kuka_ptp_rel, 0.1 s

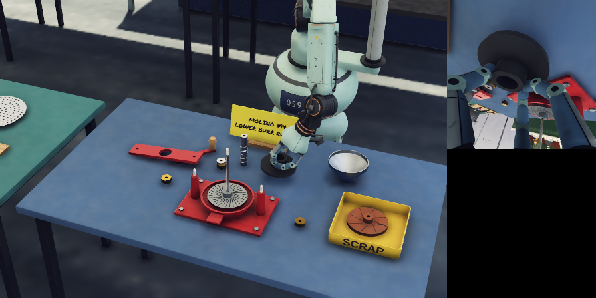R joints -18 42 110 -49 39 49, 449 34 854, 7 -45 -89, 98 21 -4, 27, tips 0 -51 146, 2 6 142, -4 5 144. Torso joints 308. Base. Camera 2041 475 2047, -77 -30 -57, -36 93 0

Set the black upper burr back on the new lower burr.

PTP_REL {A1 -0.02, A2 -0.98, A3 0.31, A4 0.60, A5 0.44, A6 -0.75}
GRIP(26.3)
SET_index({index_x 1.2, index_y -0.4, index_z 1.0})
SET_middle({middle_x -1.7, middle_y 0.4, middle_z 1.1})
